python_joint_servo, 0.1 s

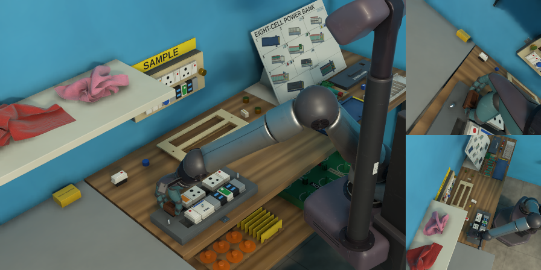R joints -94 41 -37 94 -11 29 64, 345 484 48, -1 2 -100, 97 24 -1, 39, tips 14 21 124, 23 75 126, 6 75 125, -10 43 56, -22 42 51. Torso joints 574. Base. Camera -785 955 1148, 73 -38 -57, -50 -87 -5
arm.servo_j([-1.640, 0.710, -0.648, 1.637, -0.200, 0.506, 1.123])
arm.gripper.move(0.039)
arm.move_thumb(0.014, 0.021, 0.124)
arm.move_index(0.023, 0.075, 0.126)
arm.move_middle(0.006, 0.075, 0.125)
arm.move_ring(-0.010, 0.043, 0.056)
arm.move_little(-0.022, 0.042, 0.051)
torso.move(0.574)
base.move(0.000, 0.000, 0.000)

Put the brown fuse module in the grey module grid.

arm.servo_j([-1.637, 0.748, -0.640, 1.644, -0.193, 0.475, 1.138])
arm.gripper.move(0.024)
arm.move_thumb(0.017, 0.046, 0.118)
arm.move_index(0.022, 0.062, 0.123)
arm.move_middle(0.006, 0.062, 0.122)
arm.move_ring(-0.011, 0.043, 0.056)
arm.move_little(-0.022, 0.042, 0.050)
torso.move(0.573)
